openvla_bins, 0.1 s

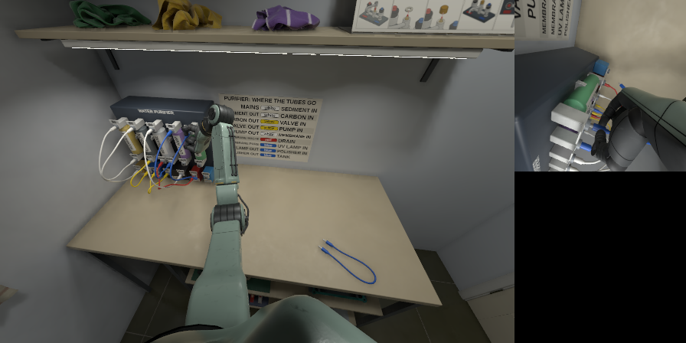R -316 -151 772, -91 -22 35, 5 78 62, 0, tips 22 43 127, 25 68 130, 8 54 76, -14 52 68. Base. Head -54 43. Camera 756, 0 -73 -68

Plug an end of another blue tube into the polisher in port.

129 126 129 128 128 128 0 128 128 128 128 128 128 128 128 128 128 128 128 128 128 128 128 128
